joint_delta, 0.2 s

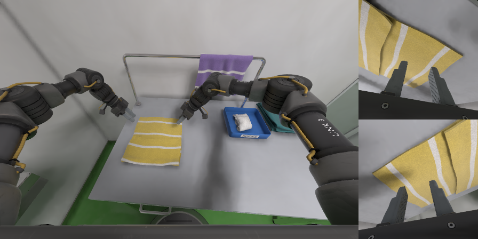R joints 89 15 -101 76 -50 15 85, 604 -5 891, 2 52 -85, -95 28 15, 38. L joints 87 36 -95 61 -70 31 40, 622 276 891, -4 -52 -85, 98 16 -15, 37. Torso joints 708. Base. Head 0 47. Camera 130 1 1404, 68 0 -73, 0 -100 0

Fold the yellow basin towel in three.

R516435452392494544401500 L517433440412514516407500 B500500500 E499500
